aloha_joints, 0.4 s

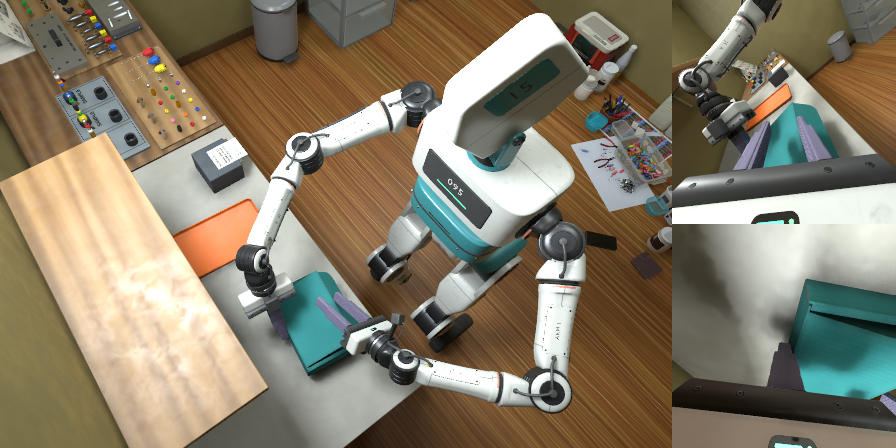R joints 78 18 -84 52 -76 66 -55, 618 -32 846, 6 50 -86, -99 12 0, 0. L joints 62 45 -78 96 -47 37 -105, 484 -13 926, 8 -93 -35, -84 12 -52, 49. Torso joints 333. Base. Camera 752 282 2120, -31 -34 -89, -80 60 4
[1.091, 0.781, -1.366, 1.677, -0.814, 0.639, -1.840, 0.38, 1.365, 0.306, -1.463, 0.916, -1.329, 1.152, -0.956, 0.00, 0.333, 0.000, 0.000, 0.000]

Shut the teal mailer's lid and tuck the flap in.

[1.087, 0.775, -1.364, 1.666, -0.814, 0.639, -1.847, 0.22, 1.365, 0.306, -1.463, 0.916, -1.327, 1.154, -0.958, 0.00, 0.333, 0.000, 0.000, 0.000]
